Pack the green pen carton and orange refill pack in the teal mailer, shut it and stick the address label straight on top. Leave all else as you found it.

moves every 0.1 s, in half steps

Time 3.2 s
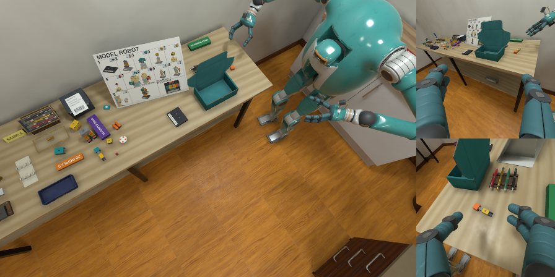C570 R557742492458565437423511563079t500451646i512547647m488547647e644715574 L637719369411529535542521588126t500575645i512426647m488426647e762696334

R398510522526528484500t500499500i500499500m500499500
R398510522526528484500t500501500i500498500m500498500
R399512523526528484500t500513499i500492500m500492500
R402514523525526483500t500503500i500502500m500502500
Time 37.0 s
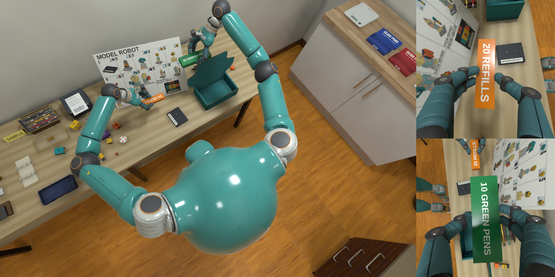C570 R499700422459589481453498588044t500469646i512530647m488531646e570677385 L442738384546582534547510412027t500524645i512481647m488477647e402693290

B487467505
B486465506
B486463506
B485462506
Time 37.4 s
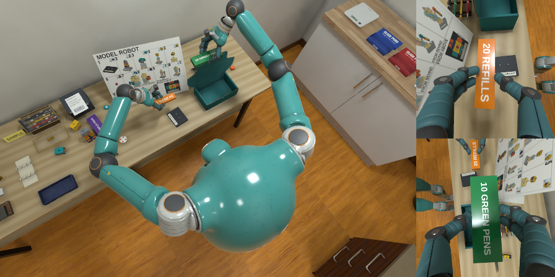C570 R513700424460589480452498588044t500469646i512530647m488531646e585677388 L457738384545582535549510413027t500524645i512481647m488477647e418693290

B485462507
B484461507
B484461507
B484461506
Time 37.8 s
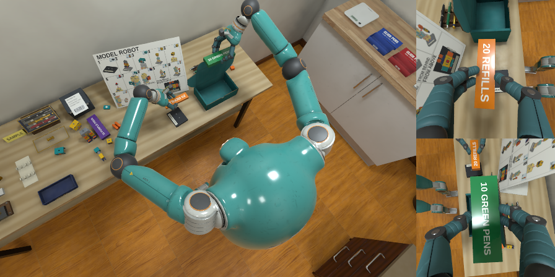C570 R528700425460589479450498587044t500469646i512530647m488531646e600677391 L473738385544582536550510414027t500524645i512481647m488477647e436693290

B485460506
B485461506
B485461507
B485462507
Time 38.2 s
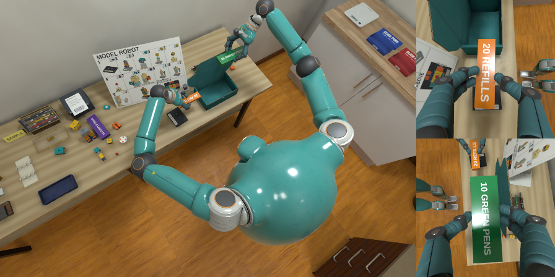C570 R543700428460589478448498586044t500469646i512530647m488531646e616677394 L489738386543582537552510415027t500524645i512481647m488477647e453693290

B485463506
B486465506
B487467506
L497500500 B487469505
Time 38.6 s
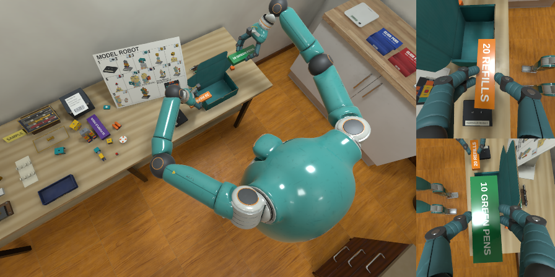C570 R556700430461589478447498585044t500469646i512530647m488531646e630677398 L503738387543582538554510416027t500524645i512481647m488477647e470693291

B488470505
B489472504
B490475504
B491478504
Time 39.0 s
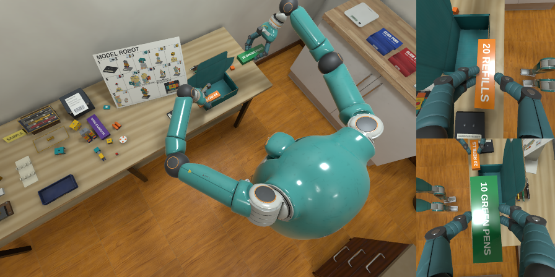C570 R567700432461589477446498584044t500469646i512530647m488531646e642677401 L514737388542582538555510417027t500524645i512481647m488477647e482693291

B492480504
B493483503
B494486502
B496489502
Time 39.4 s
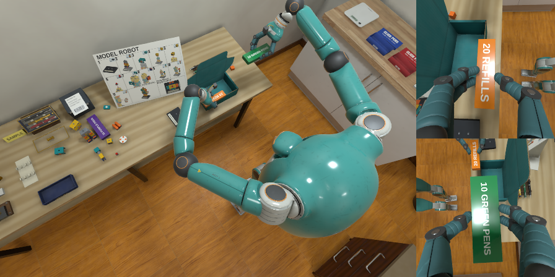C570 R573700433461589477445498584044t500469646i512530647m488531646e649677403 L521737389542582538555510417027t500524645i512481647m488477647e491693292

B497492501
B498496501
hold
hold
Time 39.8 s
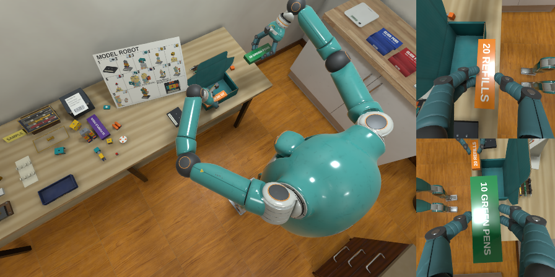C570 R574700433461589477445498583044t500469646i512530647m488531646e651677403 L522737389542582539556510418027t500524645i512481647m488477647e493693292

hold
R500500500
hold
hold
hold
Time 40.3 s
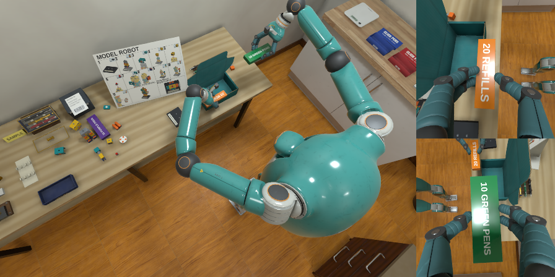C570 R574700433461589477445498583044t500469646i512530647m488531646e651677403 L522737389542582539556510418027t500524645i512481647m488477647e493693292

L502506517
L507512537500502500500
L512520560
L513524573500504500500
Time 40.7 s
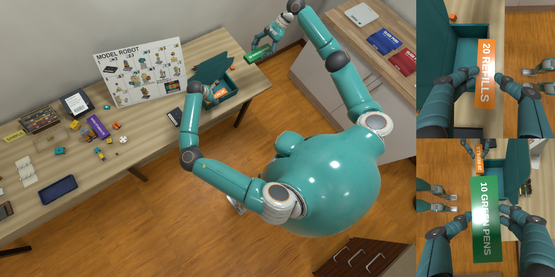C570 R574700433461589477445498583044t500469646i512530647m488531646e651677403 L523740396542582538555510417027t500524645i512481647m488477647e497694299

L515526580
L513526578500502500500t500491497m500508498
L512522563501502501500t500490497i500509497
L510514546501502501500i500510497m500509498
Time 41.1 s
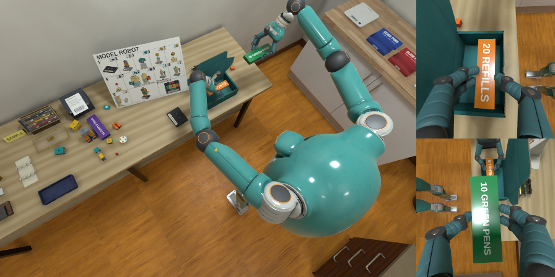C570 R574700433461589477445498583044t500469646i512530647m488531646e651677403 L526745412544582537552510415027t500523645i512481647m488477647e512693317

L504508524t500491498i500509497m500508498
Lt500493498i500507497m500506498
hold
hold
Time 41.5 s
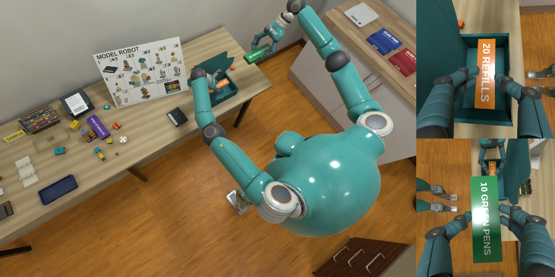C570 R574700433461589477445498583044t500469646i512530647m488531646e651677403 L527746415543582537552510415027t500524645i512481647m488477647e517691321

L500498500
R500506500 L500496500e490500498
R499516501499500499500e497522506 L500494500e479506495
R499524501e494536511 Le466516493
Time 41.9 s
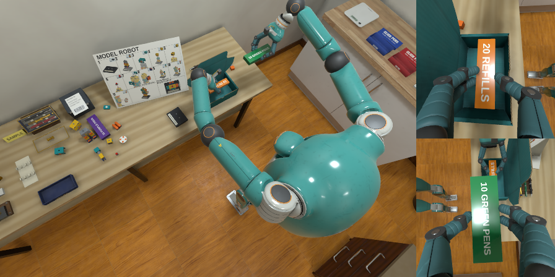C570 R574702433462589476445499583044t500469646i512530647m488531646e650679404 L527746415543582537552510415027t500524645i512481647m488477647e515692320

R499526501499500499500e498542516 L499496501e458522493
R501526501e502546520 L499494501e455524493
R500528500e502552520 Le453526494
R500530500500500500500e501556521 Le455528496
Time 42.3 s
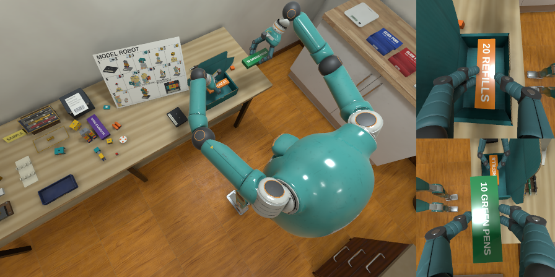C570 R574709433462589476445500583044t500469646i512530647m488531646e650689407 L527746415543582537552510415027t500524645i512481647m488477647e506697319

R500534500e499560520 Le458532499
R501534499e499560520 Le463534502
R501532499e500558517 L499494501e467532503
R501536499e498558516 Le472532505
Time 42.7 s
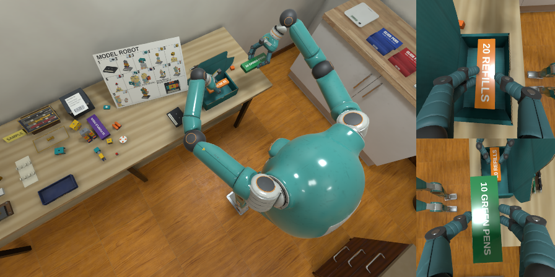C570 R574717433462589476445500584044t500469646i512530647m488531646e650703412 L527746415543582537552510415027t500524645i512481647m488477647e498705319

R500536500e497556514 Le477532505
R500536500e497554511 L500498500e481532507
R499532499501500501500e497550511 Le484528507
R500532497e498548510 L500500500e486528508
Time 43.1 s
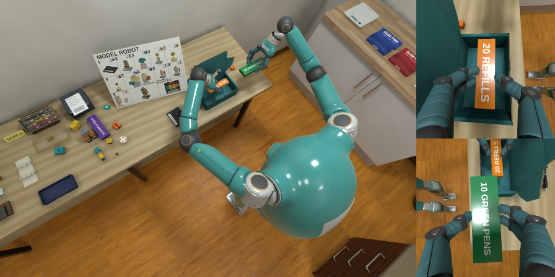C570 R574725433462589476445499584044t500469646i512530647m488531646e650715414 L527746415543582537552510415027t500524645i512481647m488477647e493712320

R500530500e497544508 Le490526507
R500526500e497536506 L500500500e491520505
R500524500e498532504 Le494516505
R500520500e498526504 L500502500e496516504
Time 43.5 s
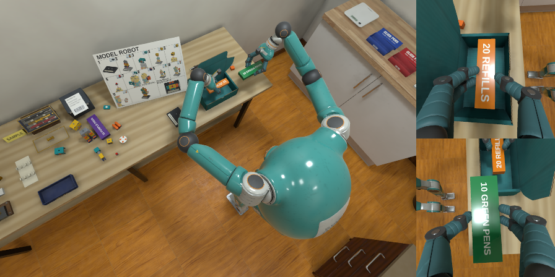C570 R574731433462589476445499584044t500469646i512530647m488531646e649723416 L527746415544582537552510415027t500524645i512481647m488477647e491716322

R500516500e499520501 Le497512503
R500510500501500501500e499514501 L500502500
R500504500
hold
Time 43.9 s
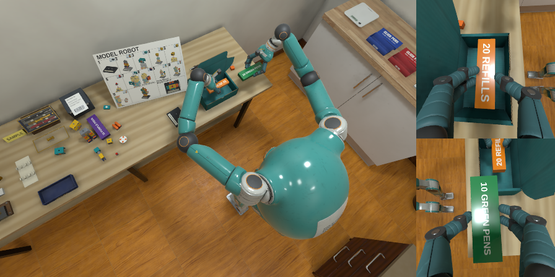C570 R574734433461589477445498584044t500469646i512530647m488531646e649726416 L527746415544582537552510415027t500524645i512481647m488477647e491718322

hold
hold
hold
E494488
E483463
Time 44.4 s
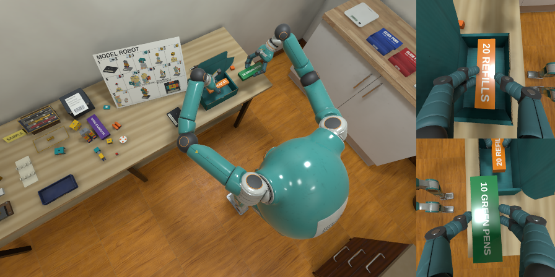C570 R574734433461589477445498584044t500469646i512530647m488531646e649726416 L527746415544582537552510415027t500524645i512481647m488477647e491718322

E470436
E463422
E466430
E478455
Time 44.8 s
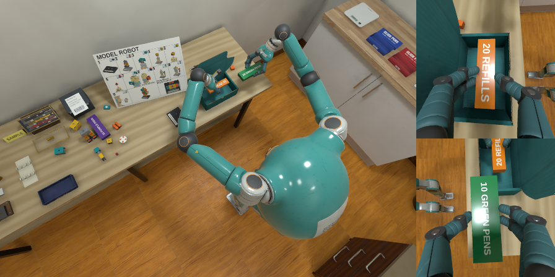C570 R574734433461589477445498584044t500469646i512530647m488531646e649726416 L527746415544582537552510415027t500524645i512481647m488477647e491718322

hold
hold
hold
hold
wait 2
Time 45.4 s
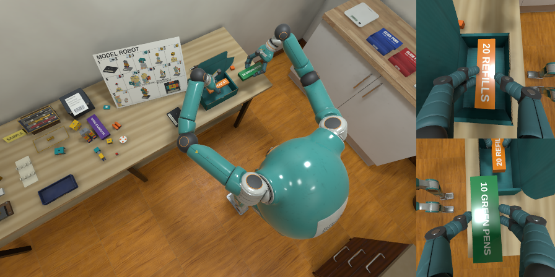C570 R574734433461589477445498584044t500469646i512530647m488531646e649726416 L527746415544582537552510415027t500524645i512481647m488477647e491718322

L499512504
L497526508
L494540511
L493548512
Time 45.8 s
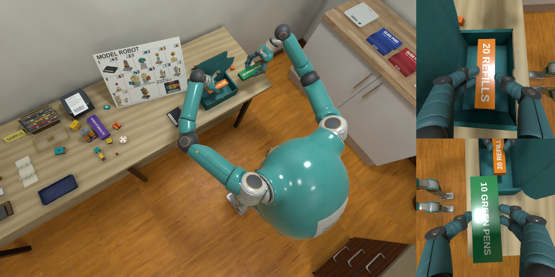C570 R574734433461589477445498584044t500469646i512530647m488531646e649726416 L526751416544582537552510415027t500524645i512481647m488477647e492720323

L494556511
L494556508
L498552506
L499544504
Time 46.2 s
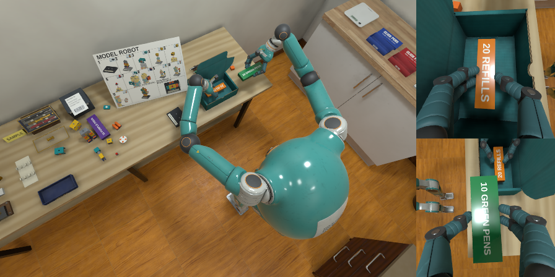C570 R574734433461589477445498584044t500469646i512530647m488531646e649726416 L525763418544582537552510415027t500524645i512481647m488477647e494726323

L499534502
L499526502
L500518500
L500510500
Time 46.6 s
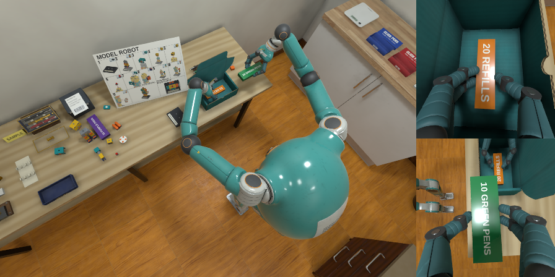C570 R574734433461589477445498584044t500469646i512530647m488531646e649726416 L525769419544582537552511415027t500524645i512481647m488477646e494729323

Lt500491497i500507498
R500500500 Lt500490497m500507499
Lt500489496i500509497
Lm500508498
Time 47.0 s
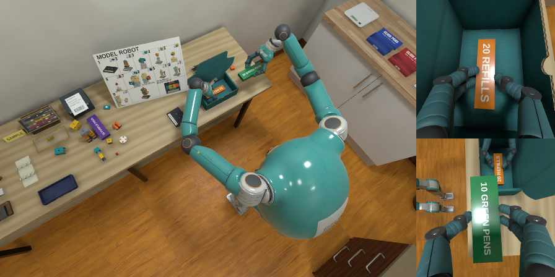C570 R574734432461589477445498584044t500469646i512530647m488531646e649726416 L525769419543582537552511415027t500523645i512481647m488477646e494729323

L500500500500500500500
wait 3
Lt500491497i500508497m500507498
L500504500t500496499i500503499m500503499
L498506499497500500500t500501500i500499500m500499500
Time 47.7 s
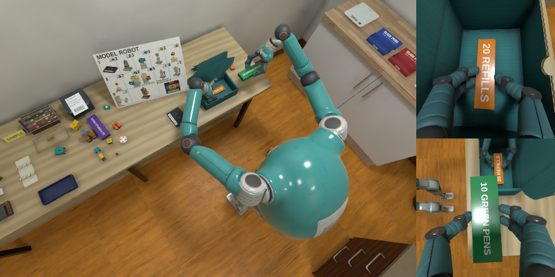C570 R574734433461589477445498584044t500469646i512530647m488531646e649726416 L525769419543582538552511415027t500523645i512481647m488477646e494729323

L500506497t500502500i500498500m500498500
Lt500503500i500497500m500497500
Lt500504500i500495500m500496500
Lm500496501
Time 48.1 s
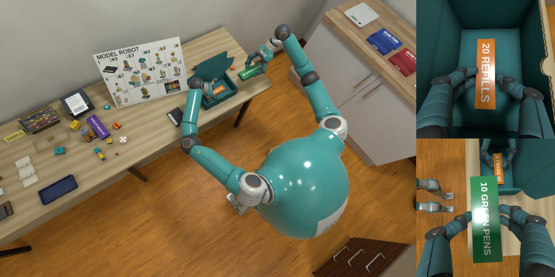C570 R574734433461589477445498584044t500469646i512530647m488531646e649726416 L525769419543582537552511415033t500527645i512478647m488475646e494729323

Lt500501500m500495501
hold
Lm500495501
hold
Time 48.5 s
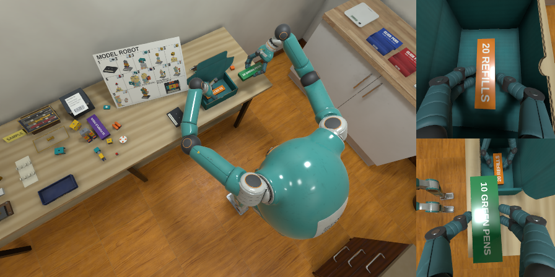C570 R574734433461589477445498584044t500469646i512530647m488531646e649726416 L525769419543582537552511415036t500527645i512475647m488473646e494729323

L500502500m500495501
L500500500
L500490500m500495501
L498476499m500496501
R488502496e497494500 L498458496m500502500
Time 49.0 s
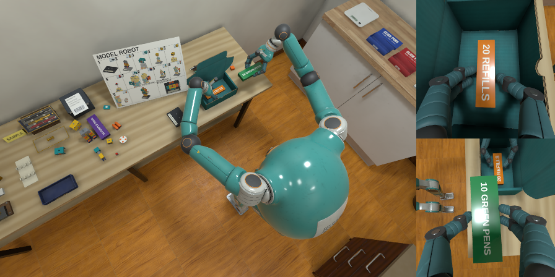C570 R574734433461589477445498584044t500469646i512530647m488531646e649726416 L525766419543583536552510415038t500527645i512475647m488468647e494728323

R473506490e493488502 L498442493i500496500m500504500
R451512481e488482503 L491428486t500501500
R436518475500502500500e480478503 L483422480501500498500i500497500
R424520471e469478502 L469420472506496499500
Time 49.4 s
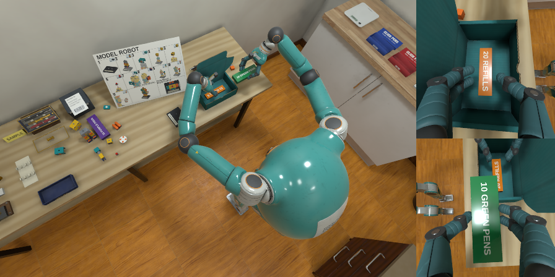C570 R564736429461589477445498584044t500469646i512530647m488531646e646722417 L523752416544582537552510415039t500528645i512472647m488472647e491721322

R420522470500502500500e451492496 L455426464507492500500
R417524468e440504490 L441434462510488500500
R415522467502504501500 L430436463514484501500
R417526468 L425444470516484502500
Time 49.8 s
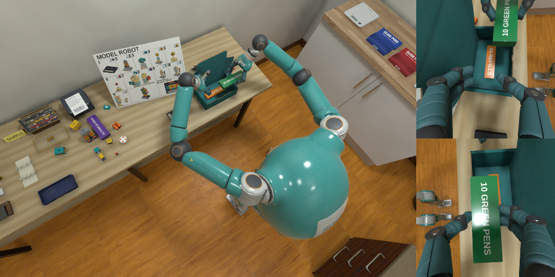C570 R546742422461589478447498585044t500469646i512530646m488531646e634722415 L510737408539579547560517422039t500528645i512472647m488472647e483716310

R420524470 L425446480513486502500
R431528479499502502500 L428456496509490502500
R444530488 L429460512506494499500
R461528499 L442470524503496500500
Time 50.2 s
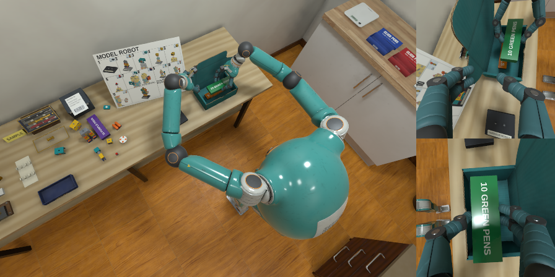C570 R531748417460589478448498585044t500469646i512530646m488531646e621723411 L494726407535575556565524428039t500528645i512472647m488472647e480712306

R479522505 L459480532
R492514504 L476492529
L489498524
R500500500 L495500514
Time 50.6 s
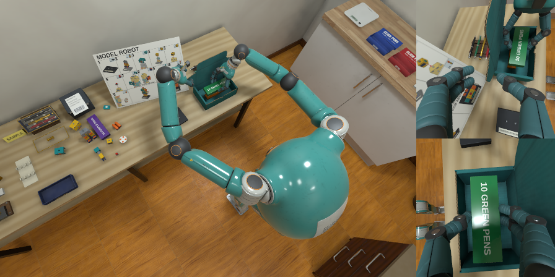C570 R528751418460589478448498585044t500469646i512530646m488531646e619724410 L488724413534575557566524429039t500528645i512472647m488472647e484709313

hold
L500500500
hold
Lt500498501i500503500m500503500
R499508502 L502506501t500496501i500505500m500506500
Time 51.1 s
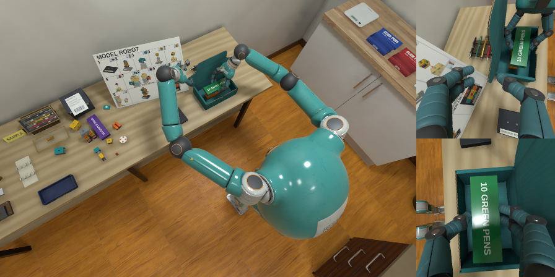C570 R528751418460589478448498585044t500469646i512530646m488531646e619724410 L488723414534575557566524429038t500528645i512472647m488473647e484709313

R498518503 L506512505t500496500i500505500
R499532504500498500500 L511518508500498500500t500494500i500505500m500506500
R499540504 L516524509t500494500i500505500m500506500
R499542504498498499500 L517528510t500495500i500505500m500506500
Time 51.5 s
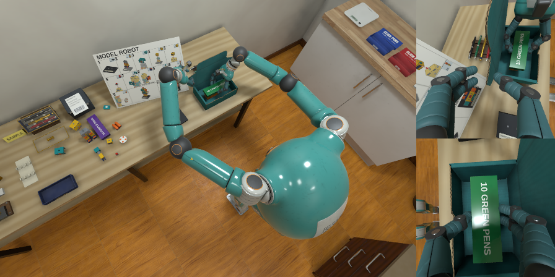C570 R528757419460589478447498585044t500469646i512530646m488531646e619727409 L490727415533575557567524429025t500522646i512478647m488480647e484711314

R499538504 L519528511t500494500i500505500m500506500e502510501
R500532503 L516522509t500494500i500505500m500506500
R500526500 L511516506t500495500i500505500m500506500
R500516500 L506510505t500494500i500505500m500506500
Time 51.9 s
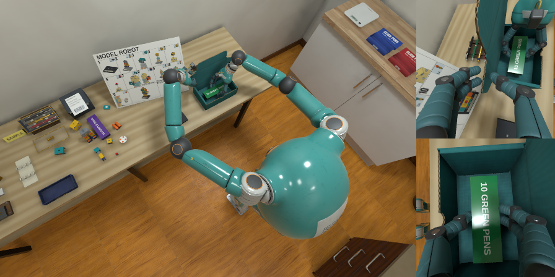C570 R528764419461589477447499585044t500469646i512530646m488531646e619730408 L493732417533575557567524429012t500515646i512484647m488487647e484713314

R500508500 Lt500495500i500506500m500506500
R500504500 L500500500500498500500t500494500i500506500m500506500
Lt500494500i500506500m500506500
Lt500499500i500506500m500501500
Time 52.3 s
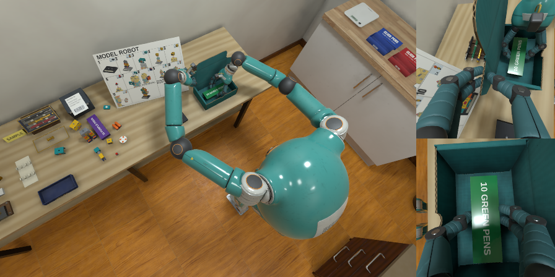C570 R528765419461589477447499585044t500469646i512530646m488530646e619730408 L494732417533575557567524430001t500509646i512491647m488492648e484713314

Lt500497498i500501499m500504498
Rt500509498i500492499m500494499 Lt500493497i500504498m500507497
Rt500504499i500497499m500497499 Lt500489495i500506497m500509496
Rt500499500i500501500m500501500 Lt500487494i500507496m500510495
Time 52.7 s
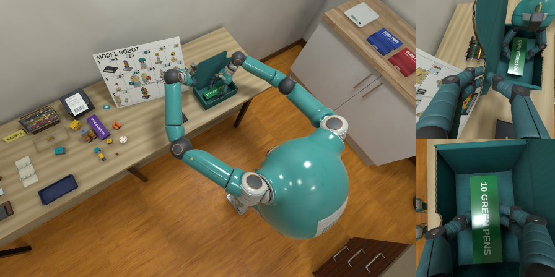C570 R528765419461589477447499585046t500468646i512531646m488531646e619730408 L494733417533575557567524430000t500508646i512492646m488493647e485713314

Rt500498500i500502500m500502500
Rt500497500i500503500m500503500 Li500507497m500510496
Rt500497500i500503500m500503500 Lt500489495
hold
Rm500501500
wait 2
R500498500
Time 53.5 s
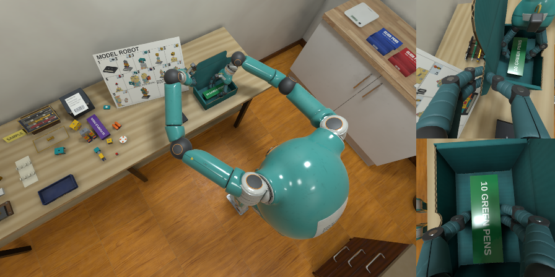C570 R528765419461589477447499585053t500464646i512535646m488534646e619731408 L493733417533575557567524430000t500508645i512492646m488493647e485713314

R500494500
R500488500
R502478501
R504466501
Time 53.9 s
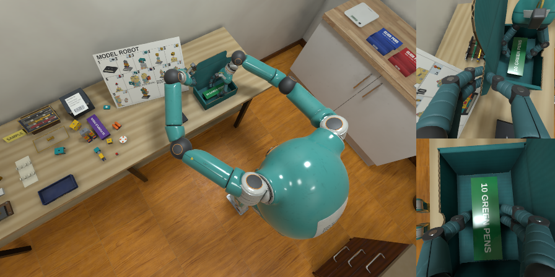C570 R528763419461589477447499585053t500464646i512535646m488534646e619729408 L493733417533575557567524430000t500508645i512492646m488493647e485713314

R515448504
R526434509
R537426517499500504500e532468521
R547424525498502509500
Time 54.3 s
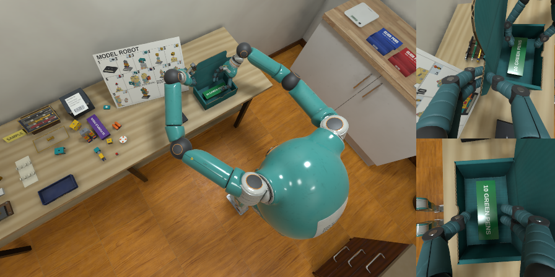C570 R533750421460589477447498585053t500464646i512535646m488534646e623724411 L493733417533575557567524430000t500508645i512492646m488493647e484713314

R553422529496506515500
R553424529493506522500
R552424531491508528500
R545422531491510533500
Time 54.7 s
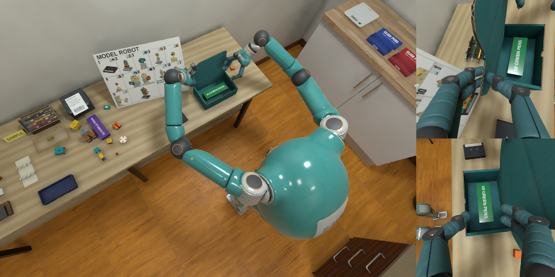C570 R544733428445580476452493588053t500464646i512535646m488534646e636722416 L493733417533575557567524430000t500508645i512492646m488493647e484714314

R537424535491510533500
R531428543491510533500
R517434550491510533500
R503444557492508531500
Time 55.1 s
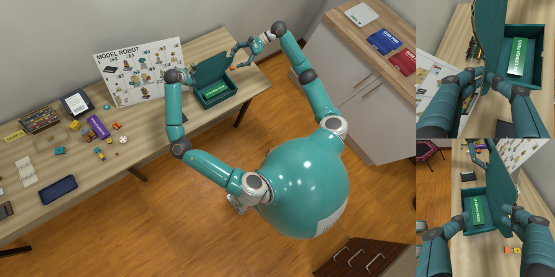C570 R550716437425562476461489592053t500464646i512535646m488534646e645723417 L494733417533575557567524430000t500508645i512492646m488493647e484714314

R487458555492506524500
R477470551494506518500
R476484539498504513500
R478494526
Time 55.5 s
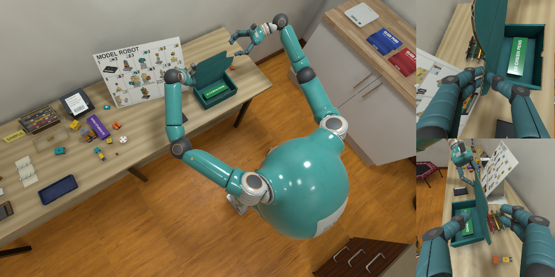C570 R546709447416549476466488593053t500464646i512535646m488534646e640720417 L493733417533575557567524430000t500508645i512492646m488493647e484713314

R485500514
R495500504500502500500
R500502500
hold
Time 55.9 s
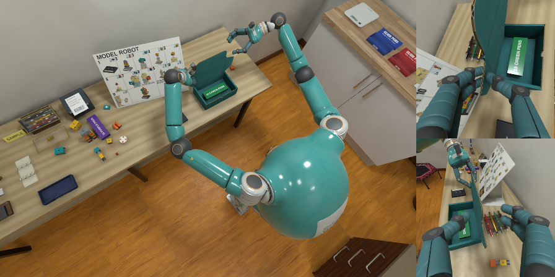C570 R544709449416549477467487594053t500464646i512535646m488534646e638719416 L493733417533575557567524430000t500508645i512492646m488493647e484713314

Rt500503500i500498500m500498500
R495504496t500505500i500495500m500496500
R489508492t500505500m500495500
R481514486t500505500i500495500m500496500
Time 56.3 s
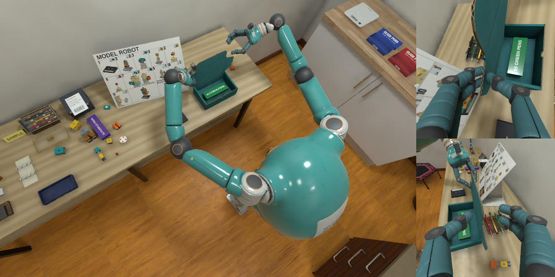C570 R542710448416549477467487594045t500469646i512531646m488531646e637720416 L493733417533575557567524430000t500508645i512492646m488493647e484713314

R474516481t500505500i500495500m500496500
R471518481t500505500i500495500m500496500
R471518481t500505500i500495500m500496500
R475518484t500505500i500495500m500496500
